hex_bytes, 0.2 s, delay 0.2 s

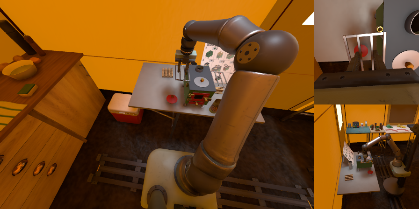R 159 437 565, 0 100 -1, 100 0 -10, 33. Base. Camera 668, 0 82 57, 100 0 0

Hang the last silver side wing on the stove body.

8957FE8727E48087FCFFF800800800
